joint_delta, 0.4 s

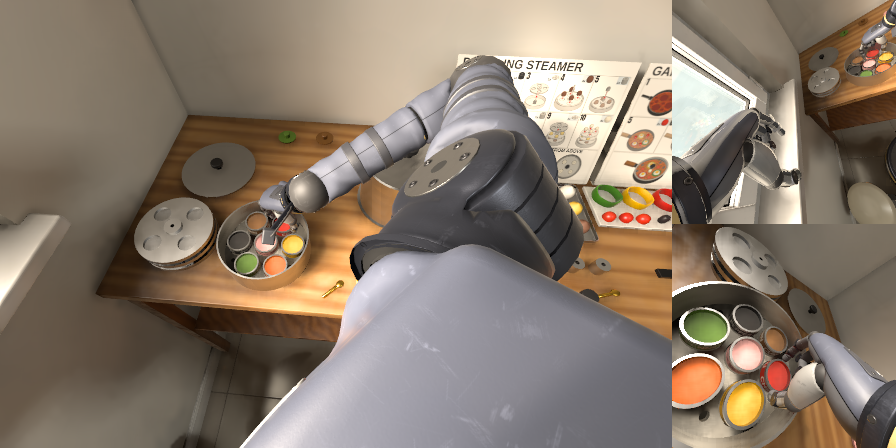R joints 37 72 -78 124 13 -58 76, 415 -310 913, 0 -10 -99, 100 -1 0, 35, tips 15 13 124, 15 80 125, 7 45 63, -10 42 56, -22 41 51. L joints 72 77 -45 127 97 -78 11, 420 260 1255, 0 0 -100, -77 63 0, 40, tips 15 -9 124, 15 -84 126, 6 -44 74, -10 -40 66, -21 -39 59. Torso joints 831. Base. Head -56 58. Camera 89 -57 1528, 30 -44 -85, -83 -56 0

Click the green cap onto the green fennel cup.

R553542554503622468481470t501516498i501486498m500498509r500499508l501498506 L501498500499499499501500t500500500i500501500m500500500r500500500l500500500 B500500500
